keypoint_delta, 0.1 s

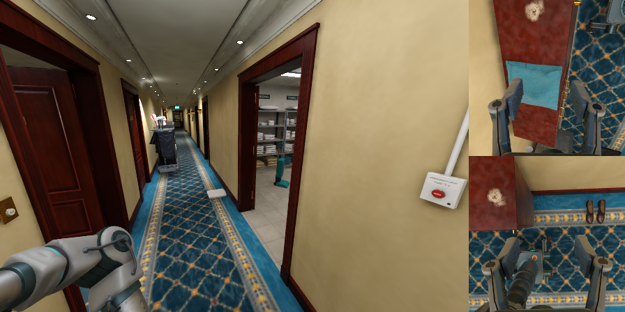R -384 357 -27, -40 91 -14, -34 -1 94, 70. L -258 358 -362, -24 97 -8, 91 26 33, 61. Base. Head -110 15. Camera 1653, 0 25 97, 100 0 0

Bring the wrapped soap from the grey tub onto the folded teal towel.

R498501504501499500500500500 L498499504500501499500501499 B500474500
